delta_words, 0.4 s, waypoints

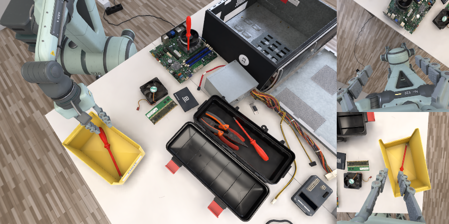R -242 571 192, 16 97 -16, -88 7 -46, 30. L -166 437 789, 0 100 0, -9 0 -100, 116. Camera 764, -5 92 38, 100 5 0

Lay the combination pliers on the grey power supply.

R right 149 away 17 tipnear 9 ccw 3 tipright 2 close 13 L right 0 tipaway 0
